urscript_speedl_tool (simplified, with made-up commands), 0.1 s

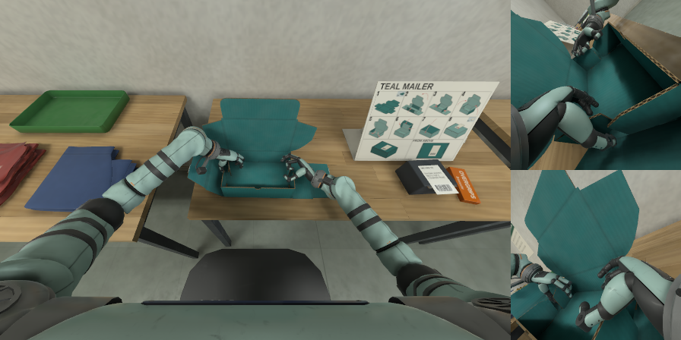R 97 518 337, -98 17 -5, -7 -8 99, 35, tips 15 6 93, 13 71 94, 5 36 63. L -91 558 364, 0 100 0, -95 0 -32, 50, tips 13 -5 104, 17 -75 106, 4 -60 93. Base. Head 0 52. Camera 596, 0 84 54, 100 0 0

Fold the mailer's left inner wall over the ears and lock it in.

right: speedl(in_tool([0.000, 0.000, 0.000, 0.00, 0.00, 0.00]), a=5)
right: rq_move(138)
right: set_thumb([0.000, 0.000, 0.000])
right: set_index([0.000, 0.000, 0.000])
right: set_middle([0.000, 0.000, 0.000])
left: speedl(in_tool([-0.001, 0.001, -0.174, 0.15, -0.01, 0.31]), a=5)
left: rq_move(91)
left: set_thumb([0.000, 0.000, 0.000])
left: set_index([0.000, 0.000, 0.000])
left: set_middle([0.000, -0.009, 0.015])
set_base([0.000, 0.000, 0.00])
set_head([0.00, 0.00])
